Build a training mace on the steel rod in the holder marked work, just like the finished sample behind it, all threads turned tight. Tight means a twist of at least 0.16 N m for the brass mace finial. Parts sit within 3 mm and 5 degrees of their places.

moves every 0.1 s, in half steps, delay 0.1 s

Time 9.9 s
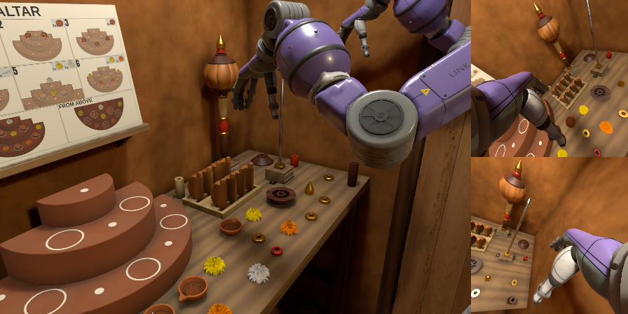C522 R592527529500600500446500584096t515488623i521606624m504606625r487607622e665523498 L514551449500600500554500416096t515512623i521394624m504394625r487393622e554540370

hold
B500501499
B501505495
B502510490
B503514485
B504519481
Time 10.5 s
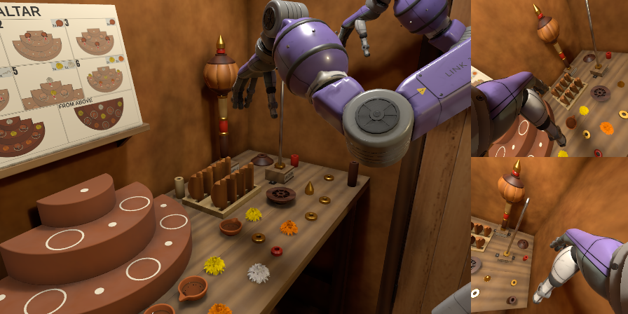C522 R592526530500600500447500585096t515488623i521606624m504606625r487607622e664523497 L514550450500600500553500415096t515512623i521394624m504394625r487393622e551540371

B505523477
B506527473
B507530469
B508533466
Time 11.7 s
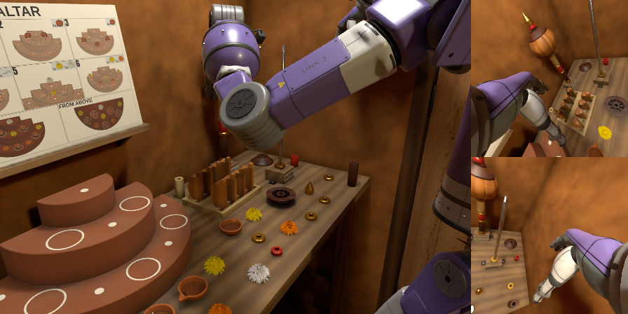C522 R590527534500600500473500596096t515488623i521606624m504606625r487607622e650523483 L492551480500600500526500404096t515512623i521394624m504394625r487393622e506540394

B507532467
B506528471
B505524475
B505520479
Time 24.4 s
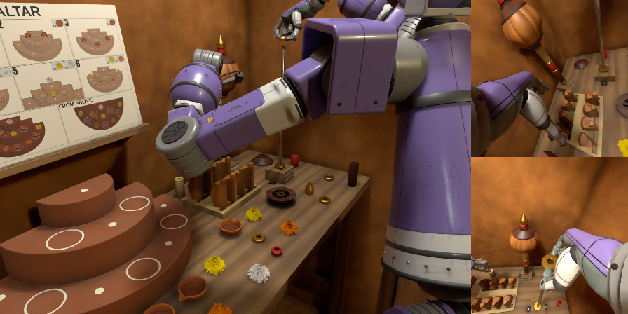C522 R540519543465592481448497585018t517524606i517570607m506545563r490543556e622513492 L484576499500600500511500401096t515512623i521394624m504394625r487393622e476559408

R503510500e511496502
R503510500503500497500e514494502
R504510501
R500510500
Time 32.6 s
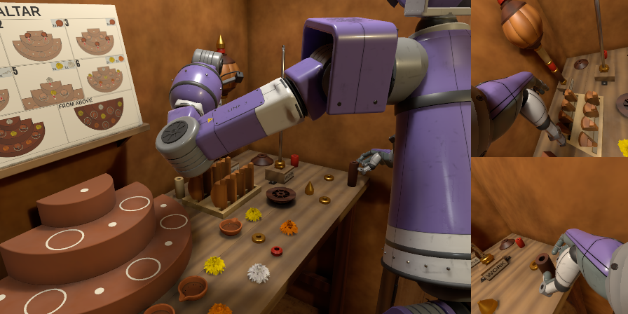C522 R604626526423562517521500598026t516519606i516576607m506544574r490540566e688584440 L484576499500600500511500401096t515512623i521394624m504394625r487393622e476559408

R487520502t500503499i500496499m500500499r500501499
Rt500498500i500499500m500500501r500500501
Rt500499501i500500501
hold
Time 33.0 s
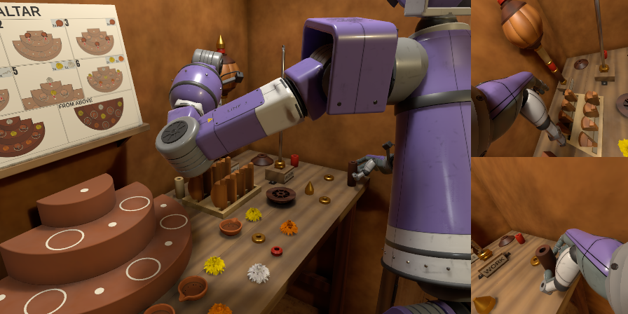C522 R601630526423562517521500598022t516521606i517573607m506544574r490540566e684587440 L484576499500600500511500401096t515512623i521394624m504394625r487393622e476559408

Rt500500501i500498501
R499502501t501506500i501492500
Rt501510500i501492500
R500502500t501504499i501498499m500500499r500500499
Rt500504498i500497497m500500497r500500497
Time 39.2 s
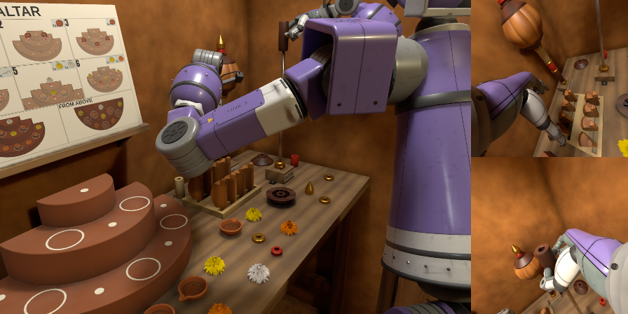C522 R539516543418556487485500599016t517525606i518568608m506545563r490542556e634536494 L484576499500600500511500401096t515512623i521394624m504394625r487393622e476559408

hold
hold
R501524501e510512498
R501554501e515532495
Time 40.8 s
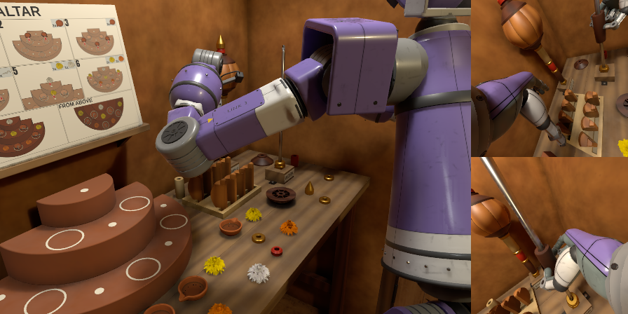C522 R540582543418556487484500599016t517525606i518568608m506545563r490542556e642571481 L484576499500600500511500401096t515512623i521394624m504394625r487393622e476559408

R501614499
R501608499e488518483
R500586500
R500558500
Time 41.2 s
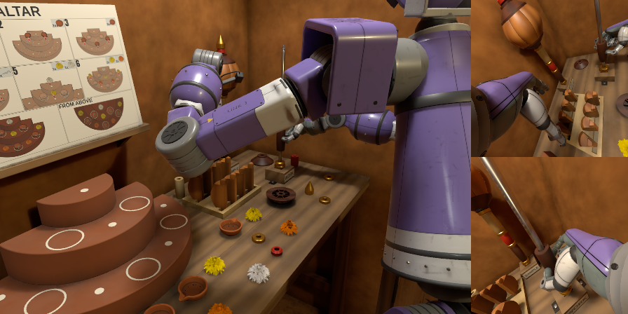C522 R540607543418556487484500599016t517525606i518568608m506545563r490542556e639577475 L484576499500600500511500401096t515512623i521394624m504394625r487393622e476559408

R500532500
hold
hold
hold
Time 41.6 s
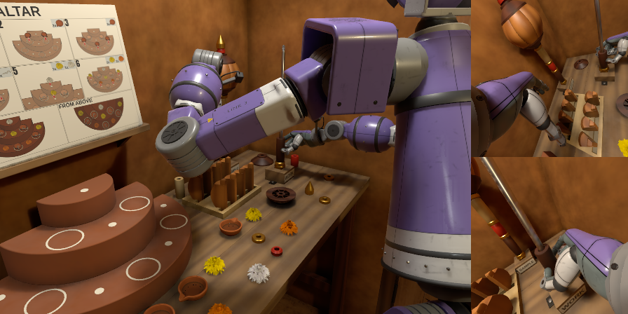C522 R540613543418556487485500599016t517526606i518568608m506545563r490542556e638578475 L484576499500600500511500401096t515512623i521394624m504394625r487393622e476559408

hold
R500500500t501506498i500493497r500501500
R500502500t500502499i500498499r500501500
Rt500499500i500501500r500499500
Rt500498500r500499500
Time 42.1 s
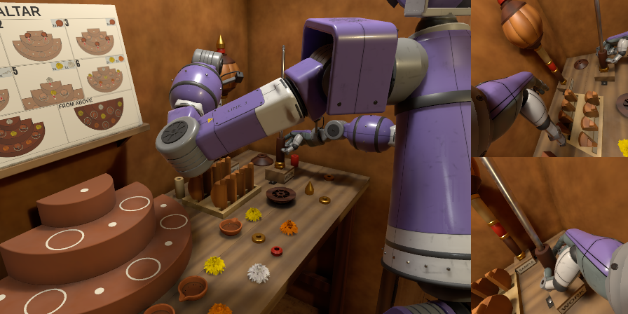C522 R540613543418556487485500599016t517525606i517568608m506545563r490543556e638578475 L484576499500600500511500401096t515512623i521394624m504394625r487393622e476559408

Ri500502500
Rt500497500i500503500
Rt499495500i499506500m500500502r500500502
Rt498493501i499507500m500499506r500499505
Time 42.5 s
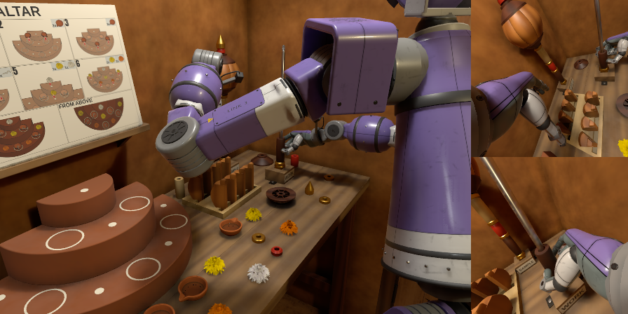C522 R540613543418556487485500599021t517522606i517572608m506545563r490542556e638578475 L484576499500600500511500401096t515512623i521394624m504394625r487393622e476559408

R514492502t499494501r500498506
R536484506m500500506r500499506
R557474509501500499500m500500506r500499505
R571470509501500496500
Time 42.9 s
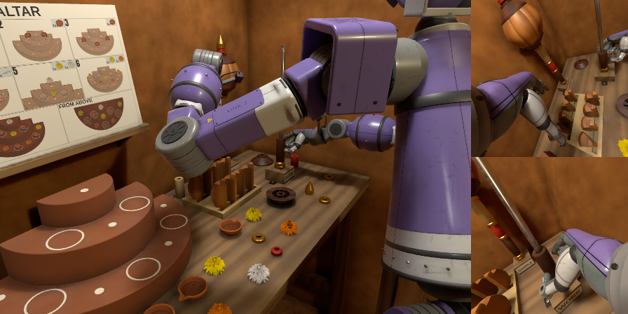C522 R543612544418556487485500599030t516516607i517578608m506544569r490540562e641578475 L484576499500600500511500401096t515512623i521394624m504394625r487393622e476559408

R564480505502498486500r500500502
R548498498503498473500m500500501
R538510494506498467500i499500500
R541516492506498464500
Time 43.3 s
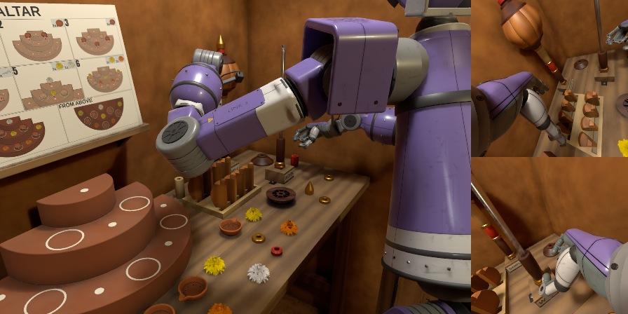C522 R556609545425565488484500599030t516515607i517578608m506544574r490540566e652576475 L484576499500600500511500401096t515512623i521394624m504394625r487393622e476559408

R553522490506496464500e533486506
R566528488507496466500e544486503
R577536485509496470500
R583540482508496474500
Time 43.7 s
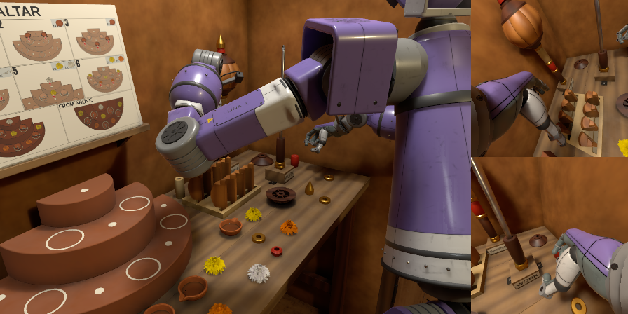C522 R570615542446584491482499598030t516515607i516578608m506544574r490540566e662574475 L484576499500600500511500401096t515512623i521394624m504394625r487393622e476559408

R576552483505496477500
R559564487502496483500
R532564492501498490500
R513558495
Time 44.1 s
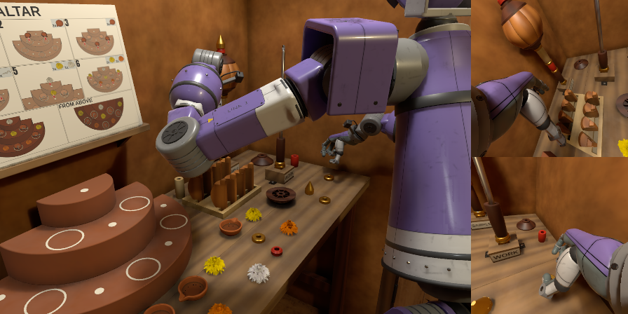C522 R584625539458591493480498598030t516515607i516578608m506544574r490540566e668575472 L484576499500600500511500401096t515512623i521394624m504394625r487393622e476559408

R501536499
hold
R500502500
hold
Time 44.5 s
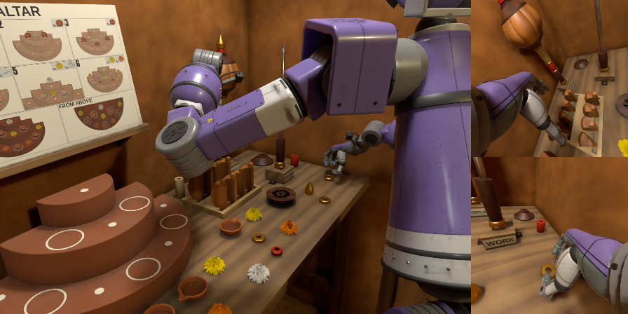C522 R586633539460591493479498598030t516515607i516578608m506544574r490540566e667577470 L484576499500600500511500401096t515512623i521394624m504394625r487393622e476559408

R500500500
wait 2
R499512501t500501500
R497526503501500501500t500503500i501497499
R499534501t500501499i500498500
R499532501t500502499i500496499
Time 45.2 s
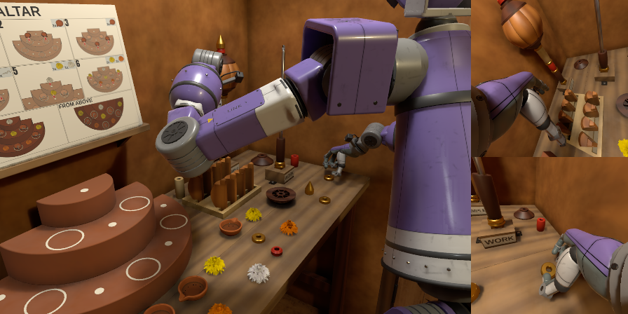C522 R586635539460591493480498598029t516516607i516577608m506544574r490540566e666578470 L484576499500600500511500401096t515512623i521394624m504394625r487393622e476559408

R499530501i500500501e489502500
R499526501i500501500
R500512503
Rt500499500
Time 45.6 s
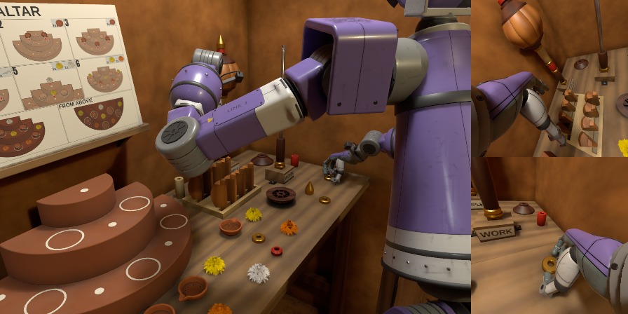C522 R585642540459591494480498598026t516518606i516575608m506544574r490540566e664579469 L484576499500600500511500401096t515512623i521394624m504394625r487393622e476559408

hold
hold
R500502497t500505500i500495500
Rt501511500i501489500
Rt500501500i500499500
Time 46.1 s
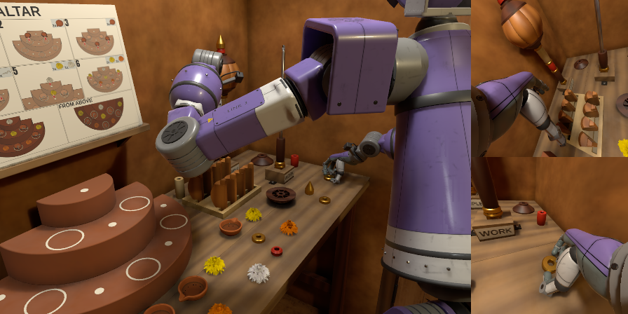C522 R585642539460591494480498598021t517522606i517571608m506544574r490540566e664579469 L484576499500600500511500401096t515512623i521394624m504394625r487393622e476559408

R500504500t500501499i500499499m500500498r500500498
Rt500503498i501497497m500500497r500500497
Rt500505499i501495498m500500497
Rt500508499i501493498m500500497r500500497
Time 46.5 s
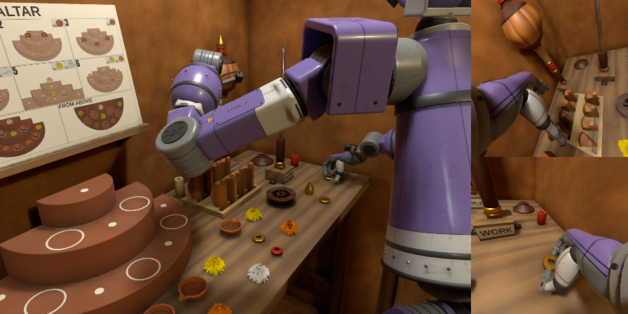C522 R585642539460591494480498598019t517523605i517570606m506544572r490540564e664579469 L484576499500600500511500401096t515512623i521394624m504394625r487393622e476559408

Rm500500497r500500497
Rm500500497
Rt500508499m500500497r500500497
R499498501t500508498m500500497
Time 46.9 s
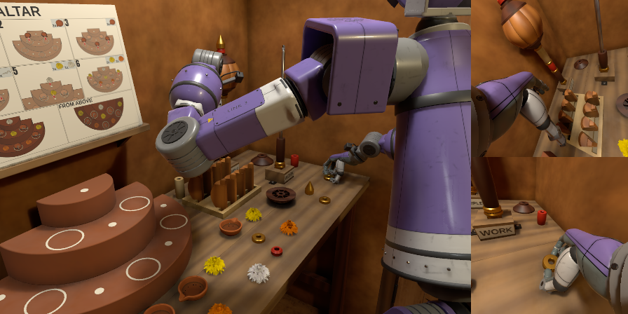C522 R585642539460591493480498598019t517523606i517570606m506544568r490540560e664579469 L484576499500600500511500401096t515512623i521394624m504394625r487393622e476559408

R499478501m500500497r500501497
R499452501t500506498i501494499m500500497
R499418501t500504499i500496500r500501498
R494398503499500501500t500503499i500497500m500501499r500501499
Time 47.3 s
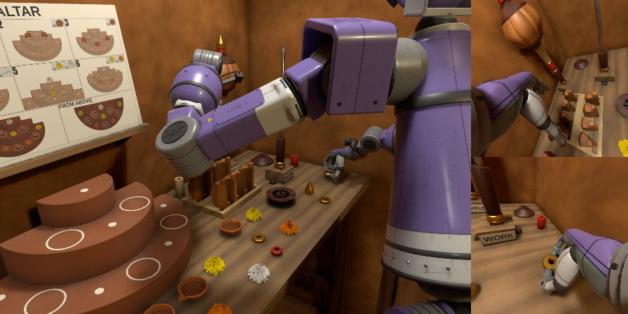C522 R585633539460591494480498598019t517524606i517570607m506544564r490541557e667577470 L484576499500600500511500401096t515512623i521394624m504394625r487393622e476559408

R479392505497500506500t500504499i501496499r500502499e512468525
R465400508497502509500t500505498i501495498e498470528
R459398506497502509500t500506498i501494498
R462394506t500507498i501493498m500500499
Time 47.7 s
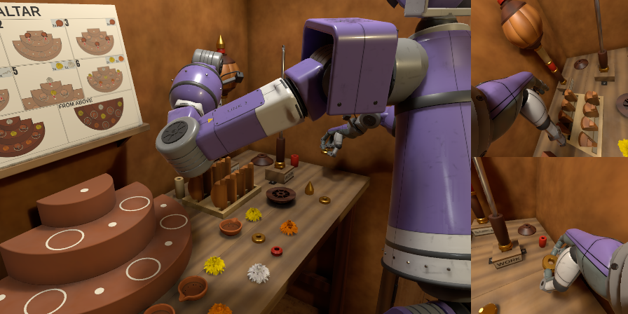C522 R579611540455589493481498598019t517524606i517570607m506545563r490543556e667571475 L484576499500600500511500401096t515512623i521394624m504394625r487393622e476559408

R466388504500500503500t501508498
R472388504
R477390501499502499500t501509497i501492497e483452536
R479382502e480444539
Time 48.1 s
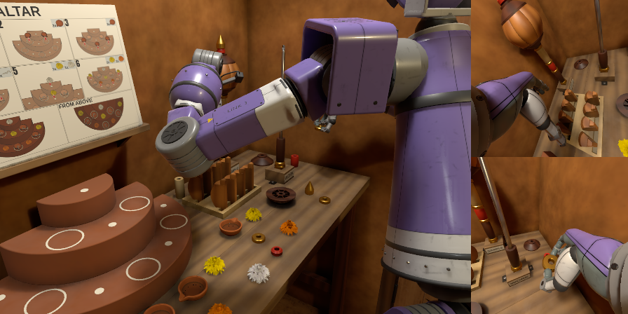C522 R573588541454589493482498598019t517524607i517570608m506545563r490543556e663563482 L484576499500600500511500401096t515512623i521394624m504394625r487393622e476559408

R480386501500500497500e476444535
R479388499500500497500e471444533
R479384499e469438534
R480386501500502497500e466434531
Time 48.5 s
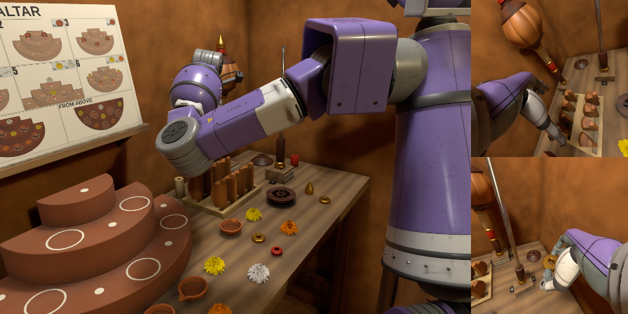C522 R569564541456589494482498598019t517524606i517570607m506545563r490543556e658551489 L484576499500600500511500401096t515512623i521394624m504394625r487393622e476559408

R480384503503502497500e463430525
R479384502e460428523
R479386499500500497500e458424518
R479388499e457422514
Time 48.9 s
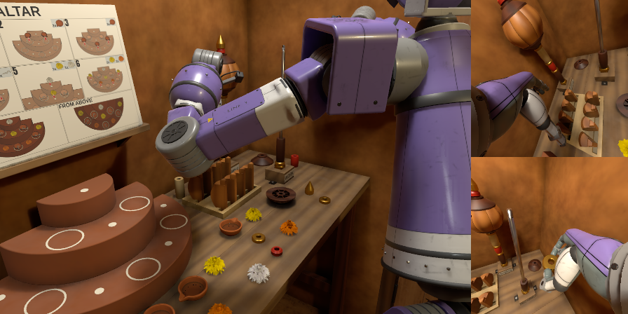C522 R565543542457590495483498599019t517524606i517570607m506545563r490543556e652540493 L484576499500600500511500401096t515512623i521394624m504394625r487393622e476559408

R477386501501502499500
R473396502503502497500
R453412503
R432438505
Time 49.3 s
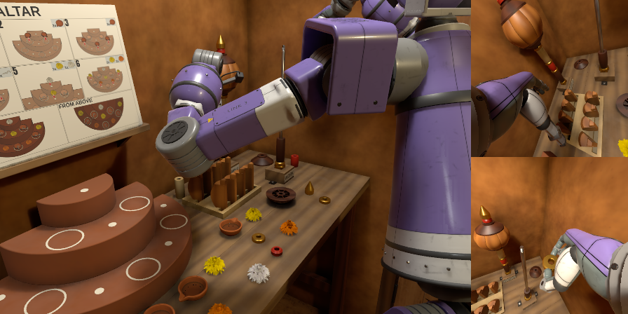C522 R560520542458591496484497599019t517524606i517570607m506545562r490543556e642524496 L484576499500600500511500401096t515512623i521394624m504394625r487393622e476559408

R415470508501502499500
R415496508e429464483
R438520505e460476490
R465532505e493494496
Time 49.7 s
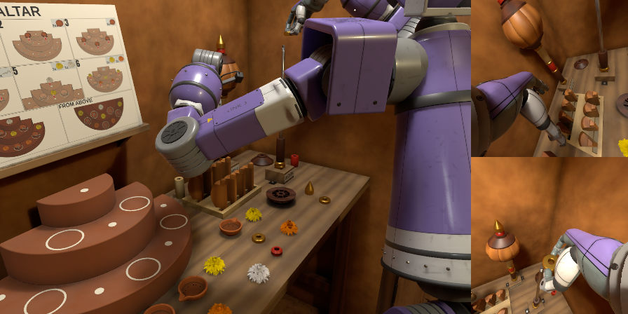C522 R543515543460591496484498599019t517524606i517570607m506545562r490543556e626513493 L484576499500600500511500401096t515512623i521394624m504394625r487393622e476559408

R490526505
R499510501
R500502500
hold
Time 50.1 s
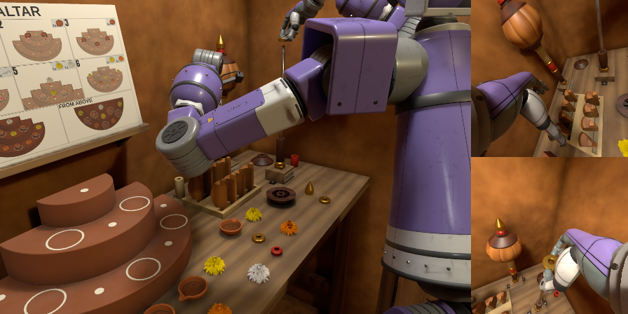C522 R540519544459591496485497599019t517524606i517570607m506545562r490543556e625512493 L484576499500600500511500401096t515512623i521394624m504394625r487393622e476559408

hold
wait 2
R500504500501500496500
R499508501503500491500e498488496
R497510500503500491500e501484496
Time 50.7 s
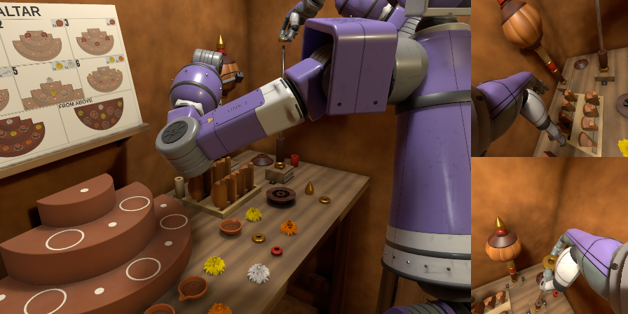C522 R540520544461592497485497599019t517524606i517570607m506545562r490543556e624512492 L484576499500600500511500401096t515512623i521394624m504394625r487393622e476559408

R500510500e503490500
R501512499
R500510500
R500510500
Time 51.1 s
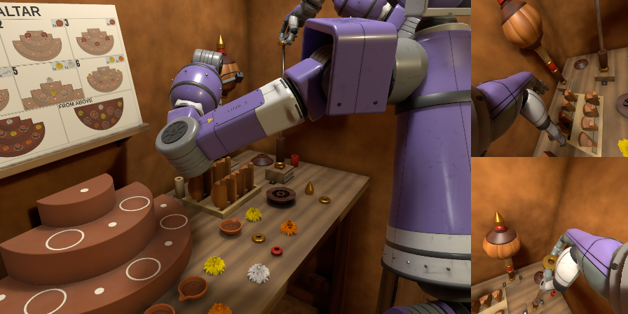C522 R540523544463593498485496599019t517524606i517570607m506545562r490543556e625511492 L484576499500600500511500401096t515512623i521394624m504394625r487393622e476559408

R500510500
R500512500
R500512500
R500510500
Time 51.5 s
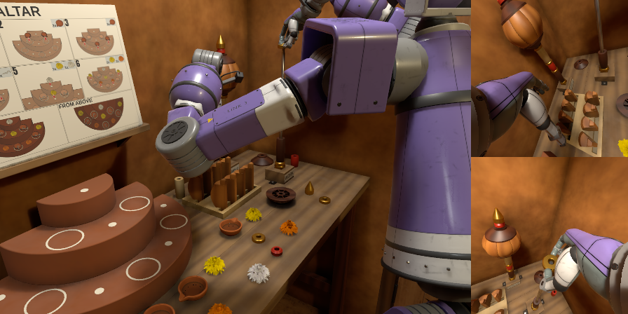C522 R540525544463593498485496599019t517524606i517570607m506545562r490543556e625512493 L484576499500600500511500401096t515512623i521394624m504394625r487393622e476559408

R500510500501500499500
R500512500
R500510500
R500506500
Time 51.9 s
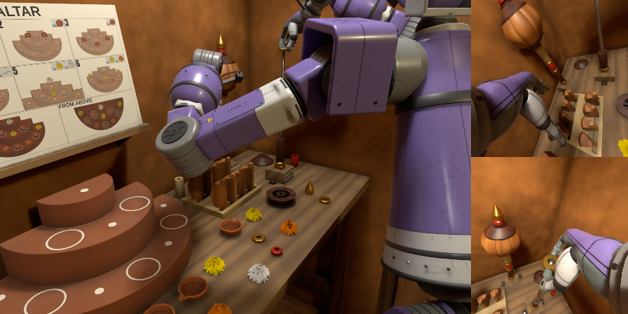C522 R540527544464593498485496599019t517524606i517570607m506545562r490543556e626513493 L484576499500600500511500401096t515512623i521394624m504394625r487393622e476559408

hold
hold
R500520500
R500546500
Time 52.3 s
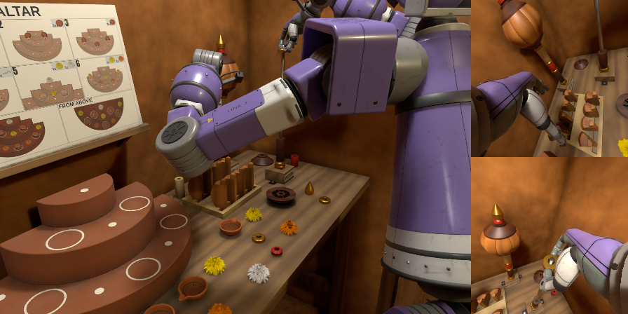C522 R540529544464593498485496599019t517524606i517570607m506545562r490543556e626515493 L484576499500600500511500401096t515512623i521394624m504394625r487393622e476559408

R501574501
R500590500e521550506
R501602499
R501604499
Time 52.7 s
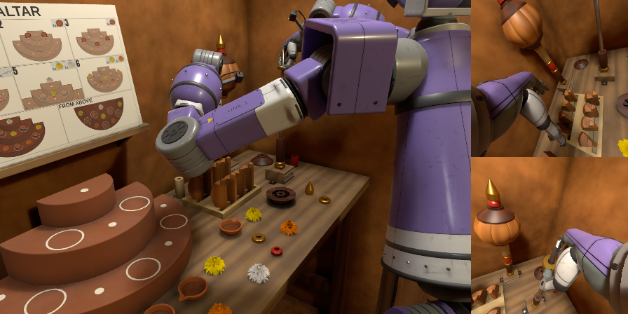C522 R540544544464593498485496599019t517524606i517570607m506545562r490543556e629522494 L484576499500600500511500401096t515512623i521394624m504394625r487393622e476559408

R500604500
R500606500
R499602499e508552494
R500602497e507548493
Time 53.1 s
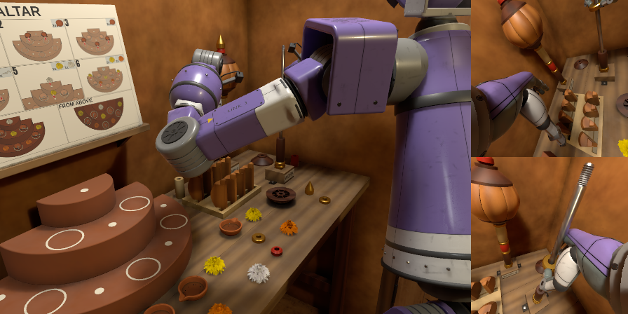C522 R540566544464593498485496599019t517524606i517570607m506545562r490543556e632535494 L484576499500600500511500401096t515512623i521394624m504394625r487393622e476559408

R501600499e504550490
R501604499e501552487
R500600500e497550486
R499594499e494546486
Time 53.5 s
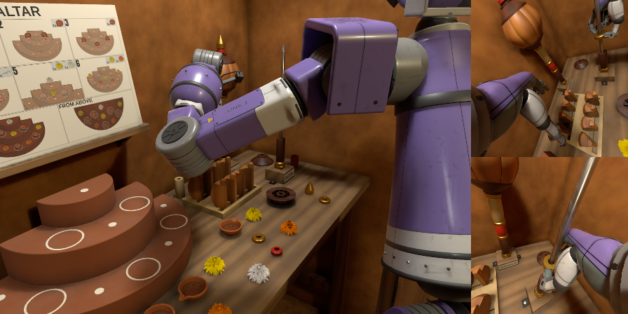C522 R540590543464593498485496599019t517524606i517570607m506545562r490543556e632548491 L484576499500600500511500401096t515512623i521394624m504394625r487393622e476559408

R499572499e495534487
R500548500
R500524500
hold
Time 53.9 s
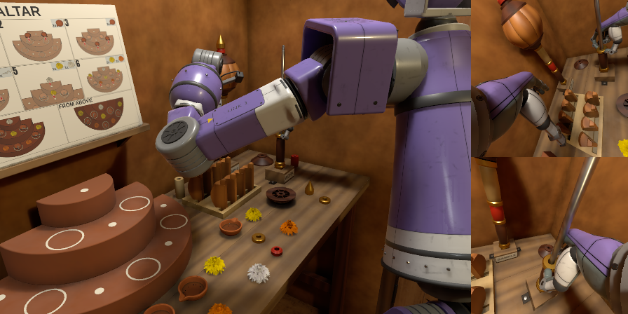C522 R540602543464593498485496599019t517524606i517570607m506545562r490543556e631553490 L484576499500600500511500401096t515512623i521394624m504394625r487393622e476559408

hold
Rt500507498i501494499
R500502500t500502499i500498499
Rt500499500i500501500
